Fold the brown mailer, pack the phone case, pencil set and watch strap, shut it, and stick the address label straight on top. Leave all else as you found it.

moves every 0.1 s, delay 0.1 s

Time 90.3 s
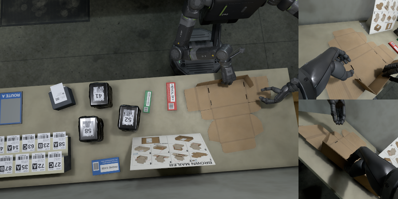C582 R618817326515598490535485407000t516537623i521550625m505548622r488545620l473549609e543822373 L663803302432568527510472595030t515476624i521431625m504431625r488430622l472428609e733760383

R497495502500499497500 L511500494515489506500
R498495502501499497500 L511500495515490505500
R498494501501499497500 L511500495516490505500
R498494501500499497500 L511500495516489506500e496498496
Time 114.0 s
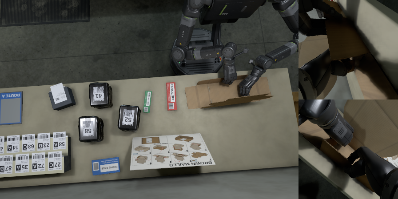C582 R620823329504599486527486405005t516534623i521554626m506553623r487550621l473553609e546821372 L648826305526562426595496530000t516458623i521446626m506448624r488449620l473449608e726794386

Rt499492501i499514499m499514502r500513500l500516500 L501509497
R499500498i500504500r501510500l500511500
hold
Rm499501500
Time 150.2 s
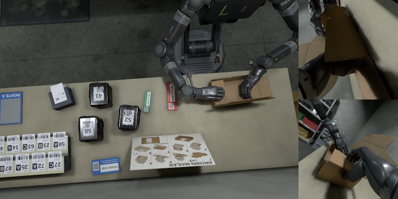C582 R597810306561579503579439504051t515513624i521579625m504579626r488580622l472582609e518805368 L649826304519558421595509530000t516458623i520446626m504447625r487448621l472446609e728797391

Rm500501500
Rt500502500
R503499500t500502499m500500499
hold
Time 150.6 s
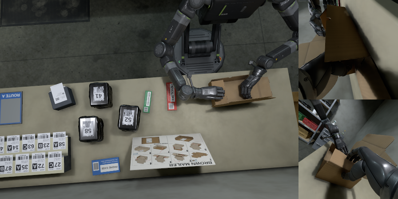C582 R597810306561579503579439504051t515513625i521579626m504580626r488580622l472582609e518805368 L649826304519558421595509530000t516458623i520446626m504447625r487448621l472446609e728797391

hold
R502499500t500503500
hold
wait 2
L504513500490501498500
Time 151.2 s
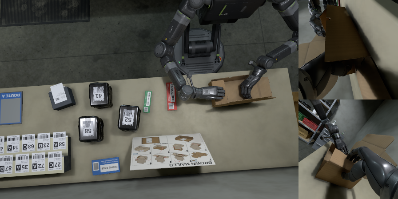C582 R597810306561579503579439504050t515514624i521580626m504580625r488580622l472582609e518805368 L649826304519558421595509530000t516458623i520446626m504447625r487448621l472446609e728797391

L504514501487501496500
L503516502486500495500
L503518503487500496500
Rm499499501 L503521503490501498500
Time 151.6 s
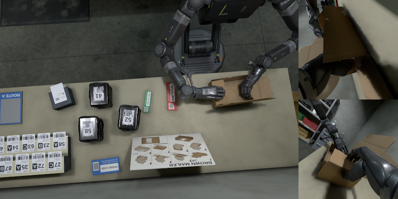C582 R597810306561579503579439504050t515514625i521579626m505580625r488580622l472582609e518805368 L649824304523551417596505529000t517458623i520446626m504447625r487448621l472447609e728798391

L503523503493501501500
hold
hold
L502524501498502505500t504465478i499524488m501510494r501505498l501500500
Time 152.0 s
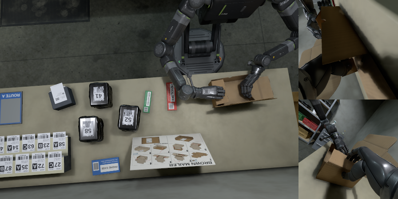C582 R597810307561579503579439504049t515515625i521579626m504580626r488580622l472582609e518805368 L650823304526545415595501530000t517457623i520446626m504447625r487448621l472448608e727799392

Rt500501500 L502524500500501507500t502471485i499520491m501508496r501504498
L503523500501501508500t501478490i499516494m500506497r501503499
Rt500500499 L502520500500501507500t499486495i499511496m500504498r501503499l501500500
L503518499499501506500t499489496i499510496m500503498r501502499l501500500
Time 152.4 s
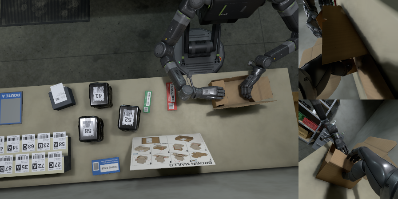C582 R597810306561579503579439504049t514515625i521579626m504579626r488580622l472582609e519805368 L650825303524552418595504530000t517458623i521445626m505447625r487447622l472447609e727798391

L504518496497501504500t500491497i501508497m500502498e500510509
Rt501501500m501500499 L505517494496501502500t501493498i500507498m500502499l501500500
L505517494497501502500t501494499i500507498m500501500r500501500
L506516494t501495499i500507498
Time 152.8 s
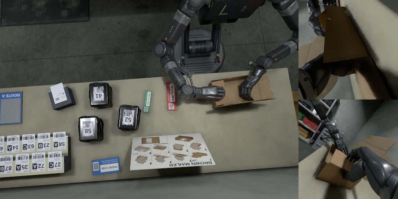C582 R597810307561579503579439504050t514514624i521579626m504579625r488580622l472582609e519805368 L649826303520557420595509530000t515459623i521445626m504447625r488448621l472446609e728797390

Lt501495499i500506498
Rt501501501
Lt501495499
Lt501491497i499507497m500501499r500501499
L506515496t503478491i498514494m500505497r500503499l501501500
